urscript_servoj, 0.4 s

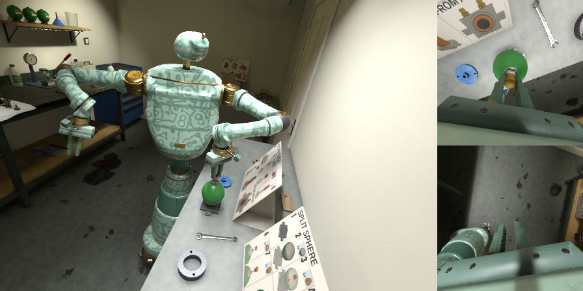R joints 65 94 -74 135 -144 90 11, 335 -424 222, 29 -18 -94, 12 -97 22, 19. L joints 85 46 -95 119 -131 101 79, 376 182 188, 0 0 -100, 60 -80 0, 23. Torso joints 465. Base. Camera 1117 62 733, -88 13 -47, 7 99 14
servoj([1.1294, 1.6398, -1.2951, 2.3621, -2.5081, 1.5706, 0.1907]) # right
rq_move(211) # right
servoj([1.4793, 0.8098, -1.6501, 2.0837, -2.2845, 1.7684, 1.3822]) # left
rq_move(201) # left
set_torso([0.465])
set_base([0.000, 0.000, 0.0000])

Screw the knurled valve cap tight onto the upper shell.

servoj([1.5826, 0.7986, -1.7741, 2.0845, -2.2052, 1.6646, 0.5824]) # left
rq_move(255) # left
set_base([0.000, 0.000, -0.0006])
